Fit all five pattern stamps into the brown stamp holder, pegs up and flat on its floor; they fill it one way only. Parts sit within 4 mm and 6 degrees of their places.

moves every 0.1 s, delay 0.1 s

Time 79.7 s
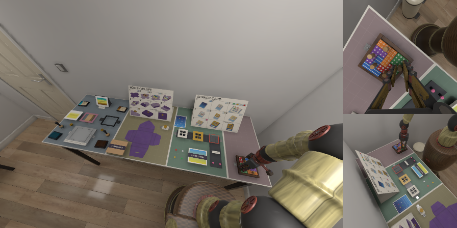C551 R626718304500600499415499447020e588557272

R499450499500500500540
R499455499500500500540
R499463500500500501540
R500477500500500501535
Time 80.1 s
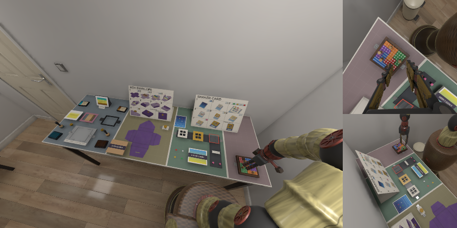C551 R627699304501600500415501447045e578546264

R500490500
hold
hold
hold
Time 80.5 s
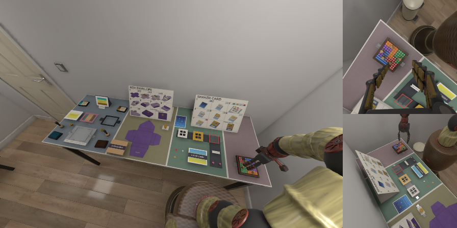C551 R627694304500600500415500448079e575544261

hold
hold
hold
hold
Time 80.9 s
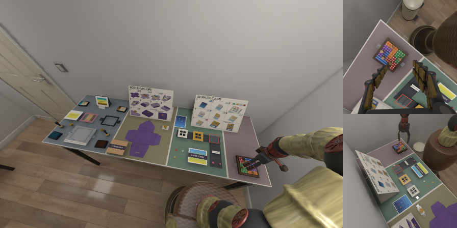C551 R627694304500600500415500447080e575544261

hold
hold
hold
hold
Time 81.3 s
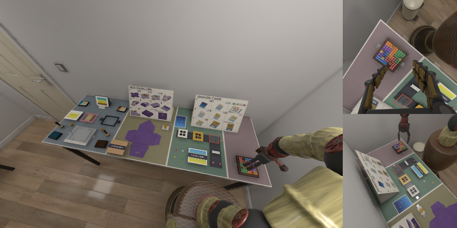C551 R627694304500600500415500447080e575544261

done
